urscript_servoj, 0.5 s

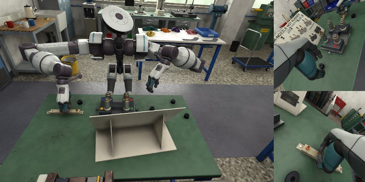R joints 128 75 -89 127 60 -69 58, 680 -312 23, 0 0 -100, 100 0 0, 0, tips 24 43 133, 27 71 135, 9 54 89. L joints 99 70 -37 132 88 -80 18, 589 236 144, 0 0 -100, -77 64 0, 44, tips 21 -25 153, 34 -90 155, 9 -90 154. Torso joints 248. Base. Camera 1422 32 717, -81 9 -58, 7 100 6
servoj([2.2328, 1.3004, -1.5523, 2.2237, 1.0433, -1.2125, 1.0196]) # right
rq_move(255) # right
set_thumb([0.024, 0.043, 0.133]) # right
set_index([0.027, 0.071, 0.135]) # right
set_middle([0.009, 0.054, 0.089]) # right
servoj([1.7312, 1.2145, -0.6533, 2.2990, 1.5350, -1.4002, 0.3201]) # left
rq_move(160) # left
set_thumb([0.021, -0.025, 0.153]) # left
set_index([0.034, -0.090, 0.155]) # left
set_middle([0.009, -0.090, 0.154]) # left
set_torso([0.248])
set_base([0.000, 0.000, 0.0000])

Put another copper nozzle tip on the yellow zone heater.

servoj([2.2710, 1.2811, -1.5252, 2.2204, 1.1089, -1.2395, 0.9720]) # right
set_thumb([0.024, 0.046, 0.132]) # right
set_index([0.027, 0.069, 0.134]) # right
set_middle([0.009, 0.054, 0.085]) # right
servoj([1.7219, 1.2177, -0.6561, 2.2996, 1.5307, -1.3924, 0.3174]) # left
set_thumb([0.022, -0.025, 0.153]) # left
set_middle([0.009, -0.091, 0.154]) # left
set_torso([0.252])
set_base([0.000, 0.000, 0.0004])
